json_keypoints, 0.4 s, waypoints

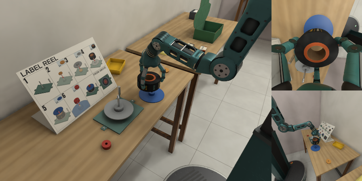R 453 115 115, 0 0 -100, -100 -1 0, 108, tips 0 -63 153, 54 31 152, -54 31 153. Base. Camera -206 602 687, 67 -41 -62, -52 -85 1
{"arm": {"points": [453.2, 114.1, 235.1, 516.9, 114.9, 114.9, 388.7, 114.2, 115.3], "thumb": [0.0, -62.7, 153.3], "index": [54.0, 31.1, 152.4], "middle": [-53.9, 31.1, 152.6]}, "base": [0.0, 0.0, 0.000]}

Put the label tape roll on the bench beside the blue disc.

{"arm": {"points": [457.6, 85.3, 189.5, 514.9, 84.1, 69.7, 401.2, 86.4, 69.2], "thumb": [0.0, -41.2, 152.5], "index": [18.6, 11.1, 146.2], "middle": [-19.3, 10.9, 147.3]}, "base": [0.1, 0.0, 0.000]}
